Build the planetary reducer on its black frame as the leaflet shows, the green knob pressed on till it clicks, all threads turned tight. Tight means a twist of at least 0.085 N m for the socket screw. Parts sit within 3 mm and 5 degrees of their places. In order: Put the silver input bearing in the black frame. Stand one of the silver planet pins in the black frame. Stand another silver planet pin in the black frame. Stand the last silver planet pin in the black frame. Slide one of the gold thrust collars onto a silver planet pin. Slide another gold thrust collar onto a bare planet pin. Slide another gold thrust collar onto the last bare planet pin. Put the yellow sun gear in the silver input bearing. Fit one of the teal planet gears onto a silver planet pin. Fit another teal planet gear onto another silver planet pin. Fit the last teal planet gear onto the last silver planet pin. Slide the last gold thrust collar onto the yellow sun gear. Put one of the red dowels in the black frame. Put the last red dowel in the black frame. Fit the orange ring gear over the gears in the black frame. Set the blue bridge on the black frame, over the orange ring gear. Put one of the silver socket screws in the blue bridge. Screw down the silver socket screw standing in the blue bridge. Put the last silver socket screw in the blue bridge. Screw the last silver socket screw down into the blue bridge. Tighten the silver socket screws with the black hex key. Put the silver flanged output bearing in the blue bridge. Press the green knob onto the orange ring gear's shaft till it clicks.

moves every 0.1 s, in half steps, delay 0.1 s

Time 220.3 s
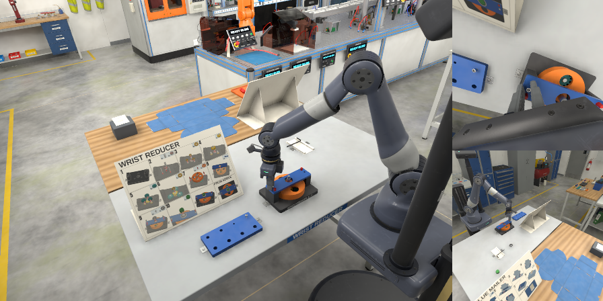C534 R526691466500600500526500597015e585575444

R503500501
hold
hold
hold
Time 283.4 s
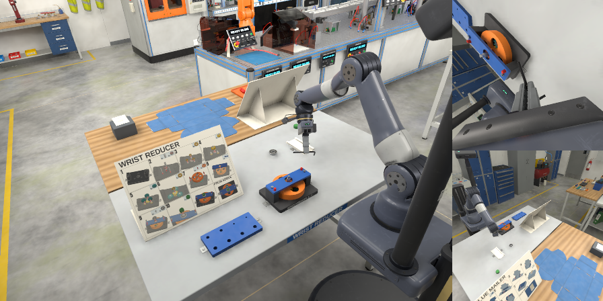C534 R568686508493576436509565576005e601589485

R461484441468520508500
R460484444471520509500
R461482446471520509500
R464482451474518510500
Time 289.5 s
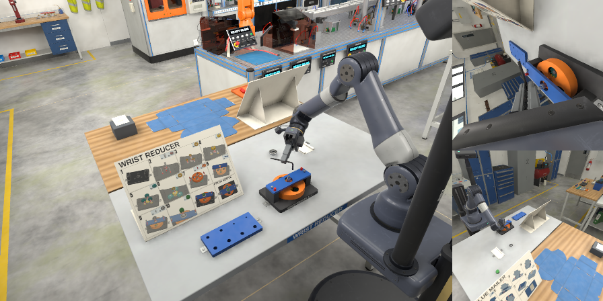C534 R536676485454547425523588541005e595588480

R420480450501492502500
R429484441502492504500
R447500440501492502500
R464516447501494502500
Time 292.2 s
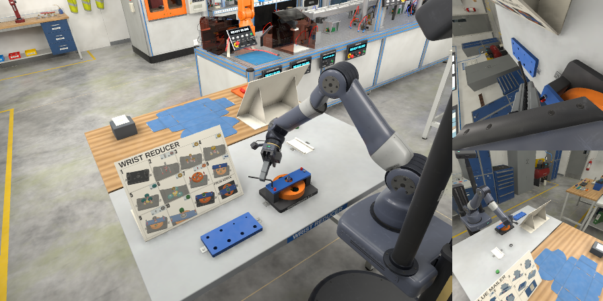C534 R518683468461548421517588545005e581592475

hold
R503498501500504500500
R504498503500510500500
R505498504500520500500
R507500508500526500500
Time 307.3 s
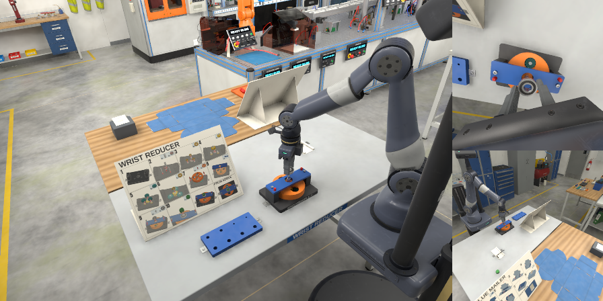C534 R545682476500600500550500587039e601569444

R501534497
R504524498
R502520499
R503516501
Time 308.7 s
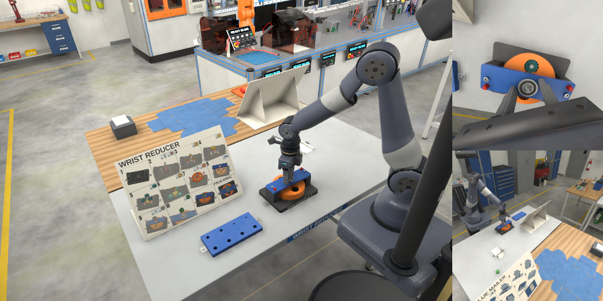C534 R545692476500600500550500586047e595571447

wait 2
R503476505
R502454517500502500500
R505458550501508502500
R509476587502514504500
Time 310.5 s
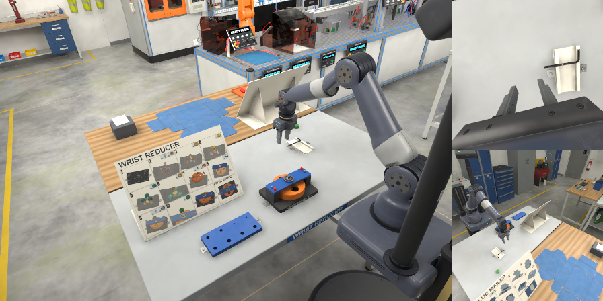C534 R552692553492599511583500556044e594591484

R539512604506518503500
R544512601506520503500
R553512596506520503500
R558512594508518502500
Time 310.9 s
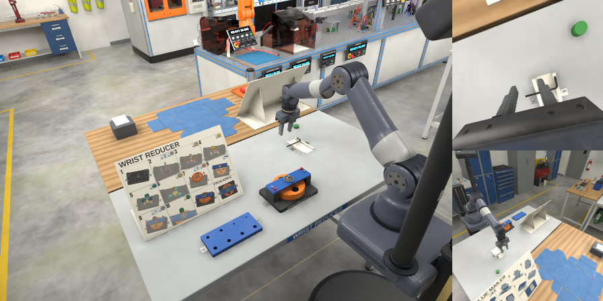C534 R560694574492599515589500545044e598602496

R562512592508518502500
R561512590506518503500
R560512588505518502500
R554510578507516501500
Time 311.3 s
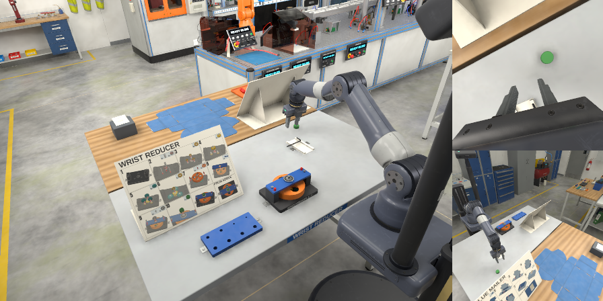C534 R574697596493598521595500531044e603616507

R543508561505512502500
R529504541503508501500
R515500519
R505498504503502501500
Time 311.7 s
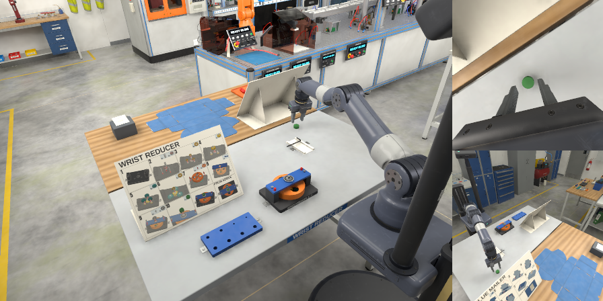C534 R581699606494597523597500525044e606628512

R499498498
hold
hold
hold
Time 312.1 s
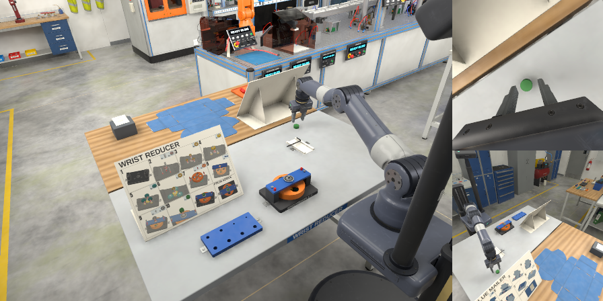C534 R581699606494597524597500524044e606627512

hold
R499496498
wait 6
R497512499
R493524499
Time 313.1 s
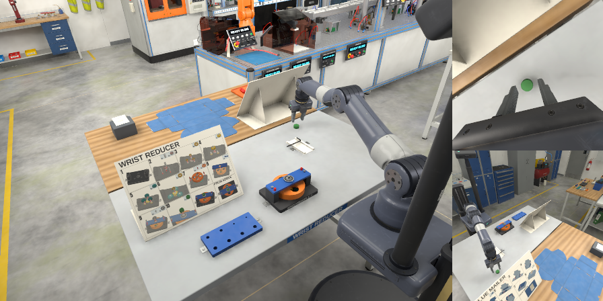C534 R581699606494597524597500524044e606628512

R493530499
R497530499
R500526500
R500520500
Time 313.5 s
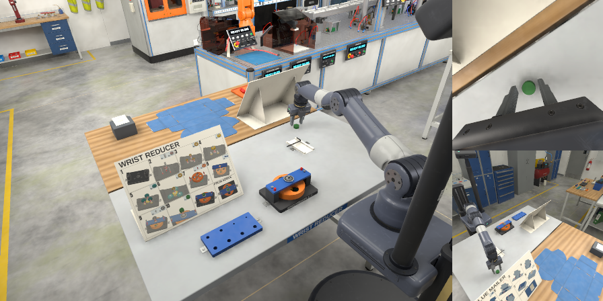C534 R579706607494597524597500524044e605632513

R501510497
hold
hold
R502498499499500498460
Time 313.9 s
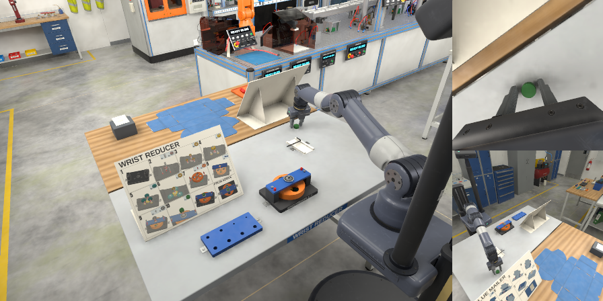C534 R579708607494597524597500524044e605632513

R502498499499500498460
R501500497500500500460
hold
hold
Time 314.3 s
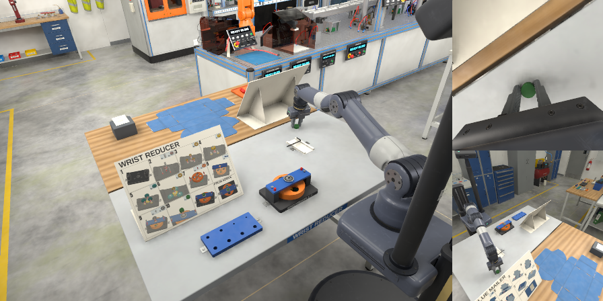C534 R579708607494597524597500524029e605633513

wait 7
R498476492
R489456481
R469454451
R452472421
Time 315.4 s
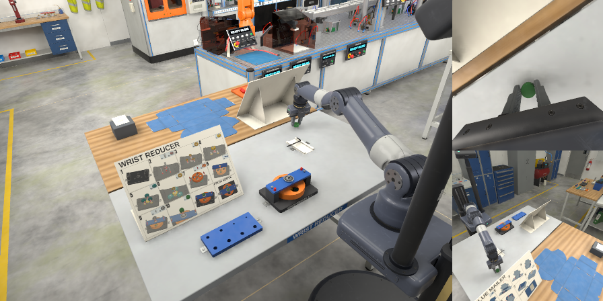C534 R576702602494597524597500524029e604623509

R443476408500498500500
R442480406
R442482406
R444482405
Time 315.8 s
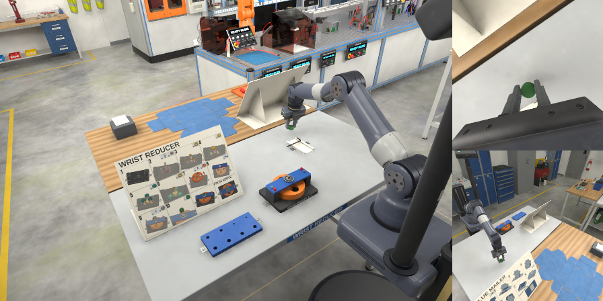C534 R563697581494597524597500525029e598604497

R450480404
R455480401
R463482399
R468482396500498500500
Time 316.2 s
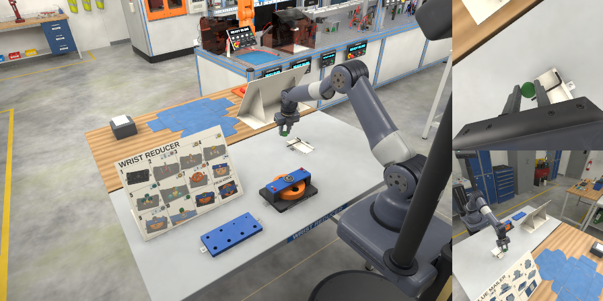C534 R553694560494597524597500525029e594592484

R474480394
R483482393
R489482392
R491480391
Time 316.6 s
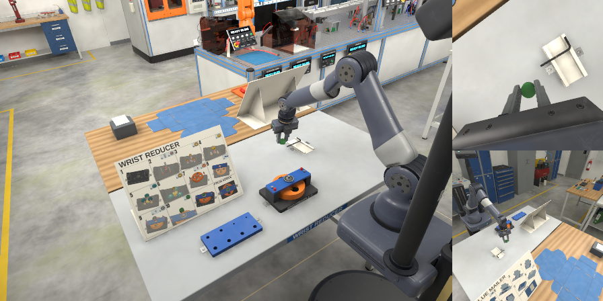C534 R549690539494597524597500525029e594581470

R492482390
R492482390
R493482392
R493482392
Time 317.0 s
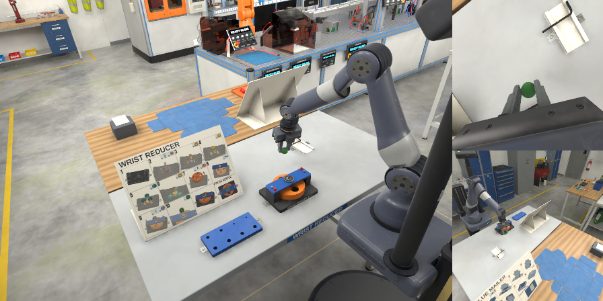C534 R547686515494597524597499525029e598573455

R492482393
R492482393
R493484396
R493486408498498501500
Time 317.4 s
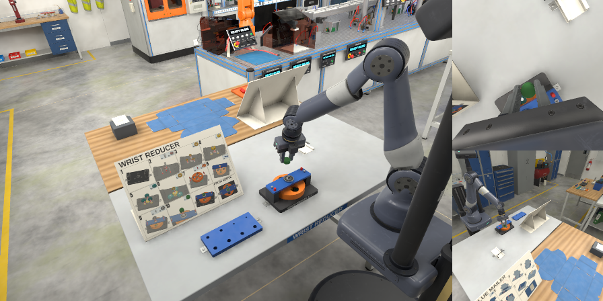C534 R546683491494597524597499525029e602568443

R495488428
R496490452
R499496478
hold
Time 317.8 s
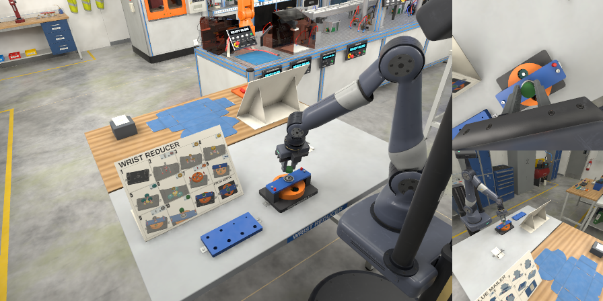C534 R545680477494597524597500526029e605566438

R500500500
hold
hold
R503498501
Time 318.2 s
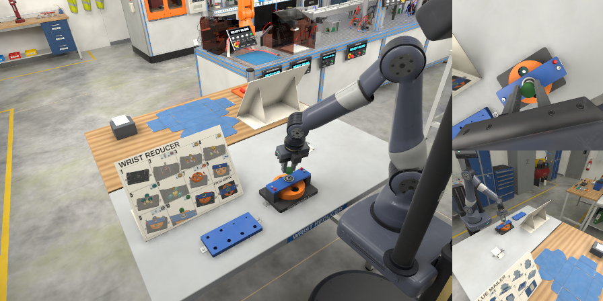C534 R545680477494597524597500526029e605566438

hold
hold
hold
hold
hold
hold
R501500502
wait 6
R502514499
R504530498
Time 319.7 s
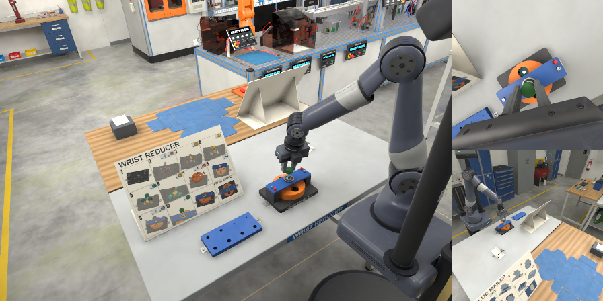C534 R545681477494597524597500526029e604567438

R502528499
R503520501
R503516501
R502514499
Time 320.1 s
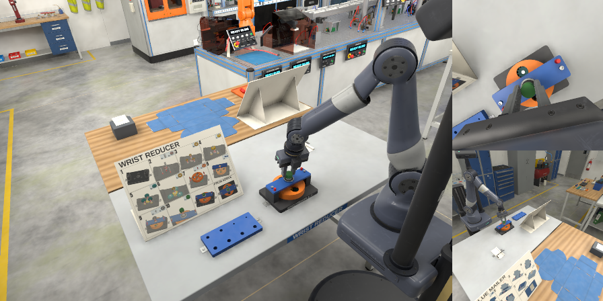C534 R545687477494597524597500526029e601568440

R502508499
hold
hold
R502506499
R502510499
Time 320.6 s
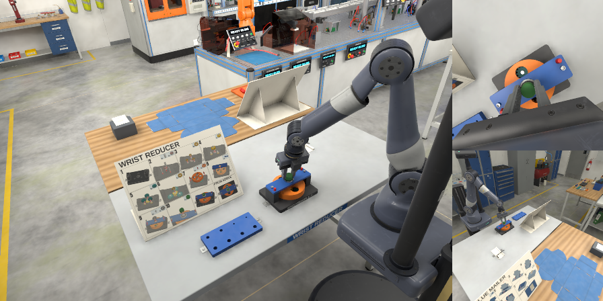C534 R545688477494597524597500526029e600568440

R502512499500500500500
R502516499
hold
hold
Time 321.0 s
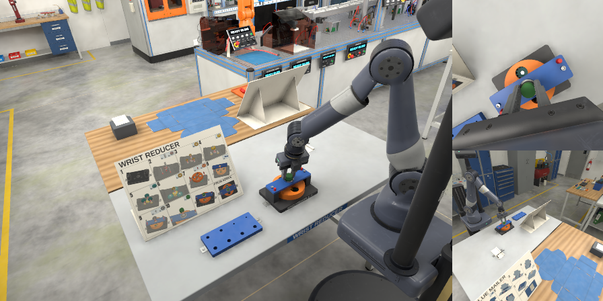C534 R545688477493597524597500526029e600568440

R502508499
R502502499
R502496499
R502492499
R502490499
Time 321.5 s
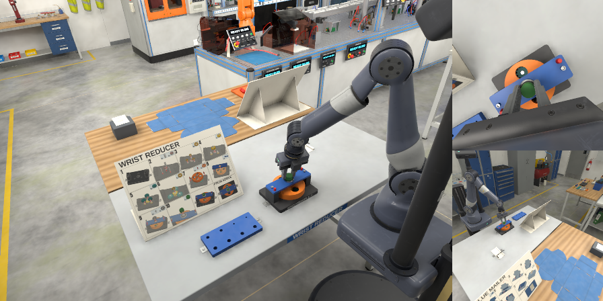C534 R545688477494597524597500526029e600568440

hold
hold
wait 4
R502502499
R502506499
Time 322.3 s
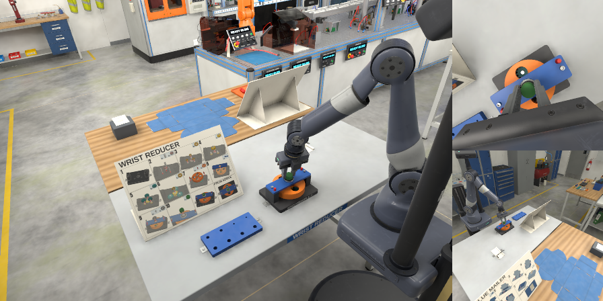C534 R545688477494597524597500526029e600568440

hold
hold
hold
R502500499500500500510
R502500499500500500508
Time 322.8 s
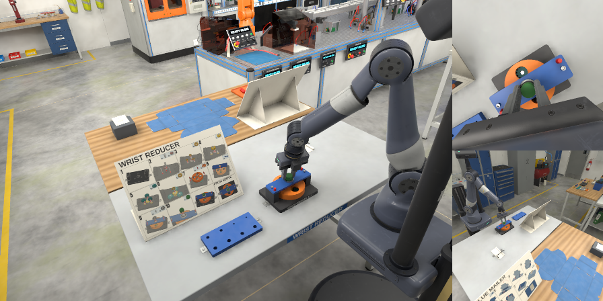C534 R545688477494597524597500526029e600568440

hold
hold
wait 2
R503482501
R503464501
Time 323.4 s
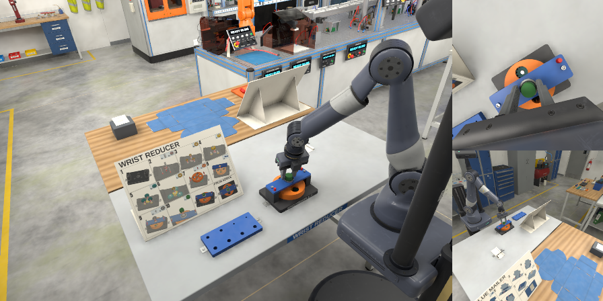C534 R545686477494597524597500526037e601568440

R503444501
R503430501
R501428502
R500438500500500500523
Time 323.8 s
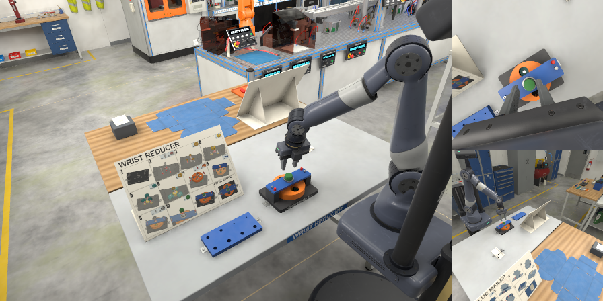C534 R545673477494597524597500526037e610565436

R500454500
R503468501
R503484501
hold
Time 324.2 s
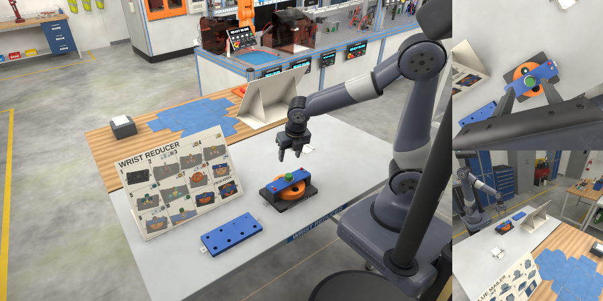C534 R545666477494597524596500526060e614564434

hold
hold
hold
hold
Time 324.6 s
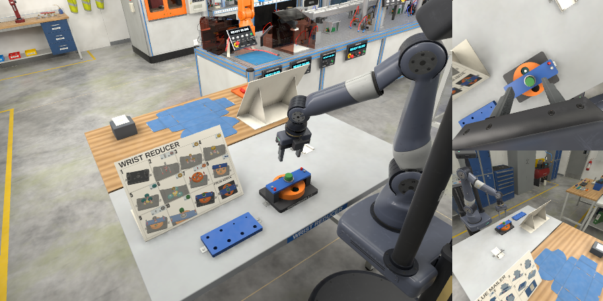C534 R545666477494597524596500526060e614564434

hold
hold
hold
hold
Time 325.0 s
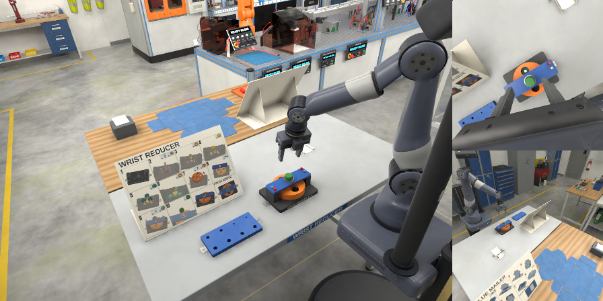C534 R545666477494597524596500526060e614564434

done
